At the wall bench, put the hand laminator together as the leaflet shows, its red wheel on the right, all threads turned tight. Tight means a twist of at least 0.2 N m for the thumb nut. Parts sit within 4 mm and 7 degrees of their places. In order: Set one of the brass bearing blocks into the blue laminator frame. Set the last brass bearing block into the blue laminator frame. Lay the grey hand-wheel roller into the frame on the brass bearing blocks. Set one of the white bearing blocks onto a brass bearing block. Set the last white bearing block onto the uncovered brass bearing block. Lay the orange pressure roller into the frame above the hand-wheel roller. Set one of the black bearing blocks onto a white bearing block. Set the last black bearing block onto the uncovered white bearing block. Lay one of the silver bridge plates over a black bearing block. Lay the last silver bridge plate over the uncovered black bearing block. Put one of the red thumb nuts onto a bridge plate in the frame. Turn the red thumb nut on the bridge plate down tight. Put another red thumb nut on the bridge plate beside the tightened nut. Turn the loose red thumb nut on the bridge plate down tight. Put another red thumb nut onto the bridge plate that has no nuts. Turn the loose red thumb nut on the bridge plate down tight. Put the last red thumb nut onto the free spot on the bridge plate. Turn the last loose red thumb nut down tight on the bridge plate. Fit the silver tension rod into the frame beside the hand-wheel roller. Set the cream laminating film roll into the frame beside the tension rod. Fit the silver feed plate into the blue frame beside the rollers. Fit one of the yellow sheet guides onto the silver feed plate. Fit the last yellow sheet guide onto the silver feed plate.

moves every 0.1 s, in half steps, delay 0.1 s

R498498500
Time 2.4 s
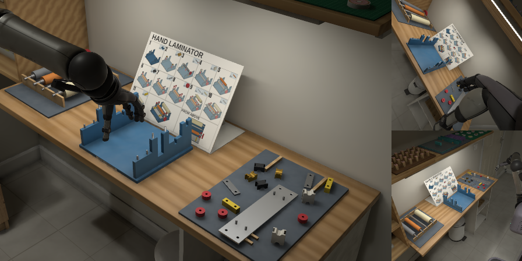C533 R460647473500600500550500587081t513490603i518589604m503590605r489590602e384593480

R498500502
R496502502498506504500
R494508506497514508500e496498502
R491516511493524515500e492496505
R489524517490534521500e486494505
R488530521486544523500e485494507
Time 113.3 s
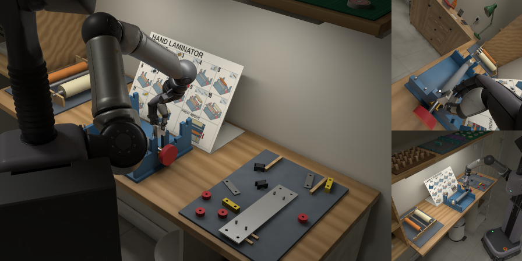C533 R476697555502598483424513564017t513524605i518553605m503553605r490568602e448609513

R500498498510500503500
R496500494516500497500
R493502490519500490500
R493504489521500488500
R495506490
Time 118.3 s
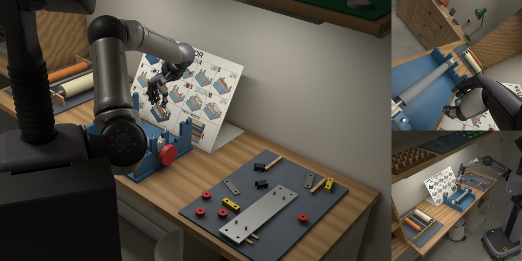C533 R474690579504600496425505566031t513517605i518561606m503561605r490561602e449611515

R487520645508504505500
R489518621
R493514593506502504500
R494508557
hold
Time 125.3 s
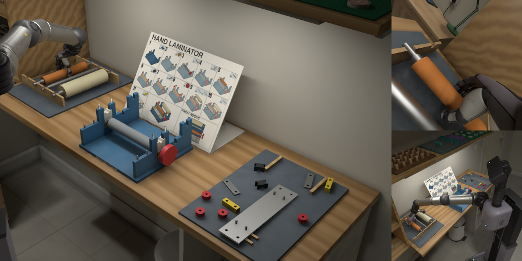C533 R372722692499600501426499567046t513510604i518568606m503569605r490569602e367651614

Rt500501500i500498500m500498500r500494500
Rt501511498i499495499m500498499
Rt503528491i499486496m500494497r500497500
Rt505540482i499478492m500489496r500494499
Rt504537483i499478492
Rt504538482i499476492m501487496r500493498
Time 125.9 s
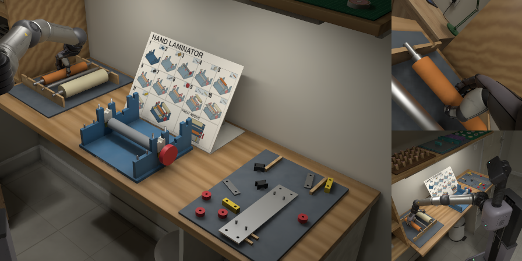C533 R372722692499600501426499567030t513519604i517561605m503562605r490562602e367651614

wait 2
Rt504536484i501478493m500488497
Rt504534486i501480494m500489497
Rt503531488i501481495m500490498r500495499
Rt503529489i500483495m501491497
R498494498t502527491i499484496m501492498
R498476498t502525492i499485496
R502450494i499486496r501496499
R512418479500508500500t501524493m500493498
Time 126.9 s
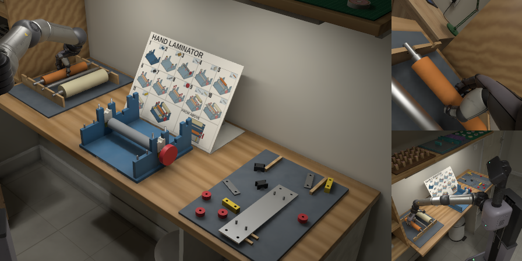C533 R372722692499600500426499567030t513518604i518561605m504561605r489561602e367651614

R528396454500516500500t502525492
R550400422500528498500t501527491i500484496m500492498
R568420392500538498500t502530489i500483495m500491497r500496499
R580444373500546498500t503534486i499480494m500490497r500495499
R586460365500548500500t503535486e488390451
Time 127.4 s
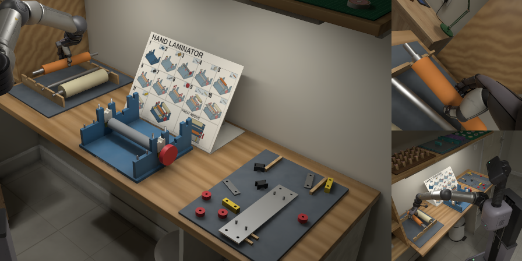C533 R378706683500600501434499575030t513518604i518561605m503561605r490561602e360631611

R588466363498550500500e498406452
R588468363498550500500r500495499
R588468363498550500500t502533487
R586468363498550500500t501531488i500482495m501491497
R588468363500550500500t501530489
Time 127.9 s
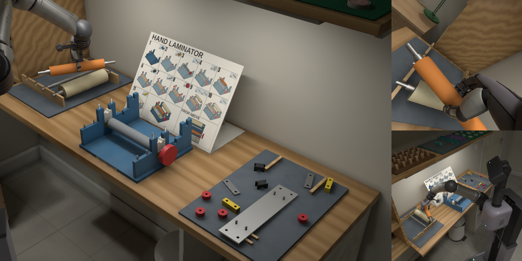C533 R395700658500600501462499593030t513519604i517561605m503561605r489561602e359612601

R588468365500550498500t501529490i500483496
R588468365500550498500t501528490i500484496m500492498
R588468365498550500500
R586468365498550500500t500527491r501496499
R586468365498550500500t500526492i500485496
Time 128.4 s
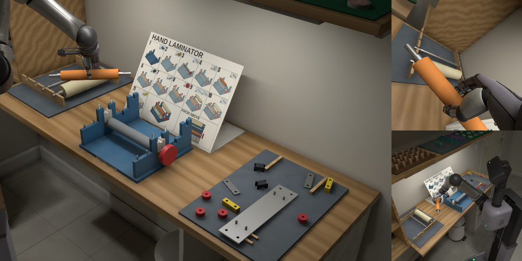C533 R412695632500600501495499600030t513518604i517561605m503561605r489561602e362603593

R586468367500550500500t500525492m501493498
R588468367500550500500
R588468367500550500500t500525492i500486496
R588470365498550498500
R586468367498550498500t500527491i499485496m500492498
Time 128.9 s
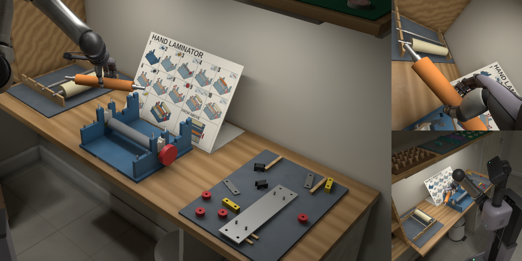C533 R429689606499600501528499596030t513518605i518561605m503561605r490561602e370598588

R586470367498550498500
R582478373498548500500
R577492382498546500500
R561520405500536500500
R543546432500526498500
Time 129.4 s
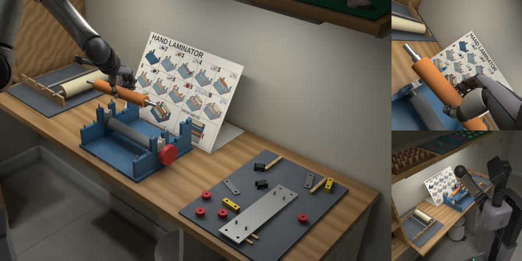C533 R446685581499600501558500582030t512518604i517561605m503561605r490561602e381597584

R523560462
R509560483
R500542494
hold
hold
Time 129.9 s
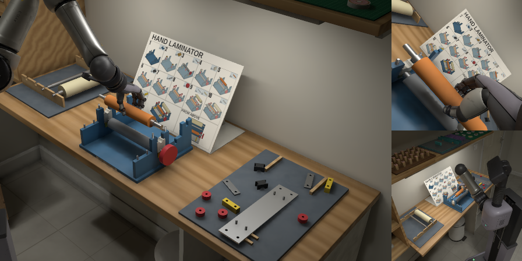C533 R452695573500600501566500575030t512518604i517561605m503561605r490561602e393601582

hold
hold
R498496500
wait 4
R496496502
hold
hold
hold
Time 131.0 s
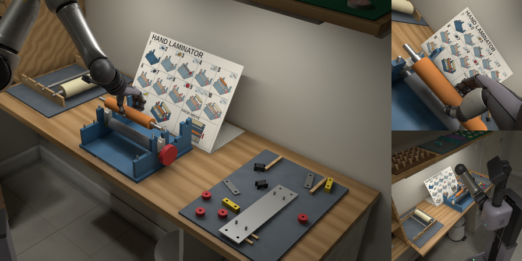C533 R452697573500600500566500575030t512518604i517561605m503561605r490561602e394601583

hold
R500496506500500502500
R503494514500500504500
R503494514
hold
R500496504502500500500
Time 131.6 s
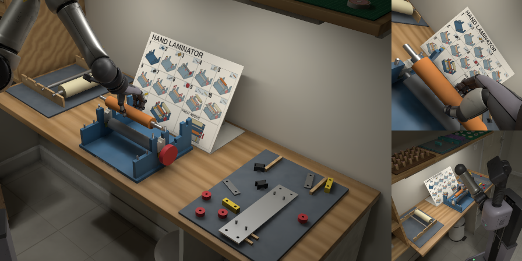C533 R452697574499600500566501575030t512518604i517561605m503561605r490561602e394602583

hold
R498496500
hold
hold
R498510498
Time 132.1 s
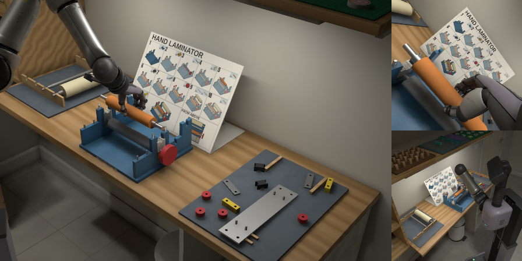C533 R452697575498600501566500575030t512518604i517561605m503561605r490561602e394602583

R500526498500498500500
R500540496
R500544498
R498532498
hold
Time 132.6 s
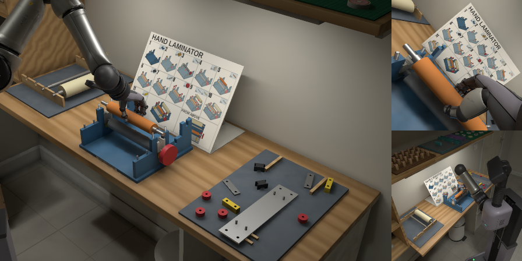C533 R453703575498600501566500575030t512518604i517561605m503561605r490561602e398604583

hold
hold
Rt501527491i500485496m500492497r499496499
hold
R498496500
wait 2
R498502498t501528490
R498508498
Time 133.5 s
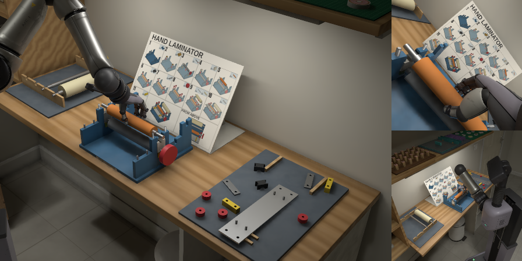C533 R453705575498600501566500575030t512518604i517561605m503561605r489561602e400605582

R498514498
R498518498
hold
R498506500
hold
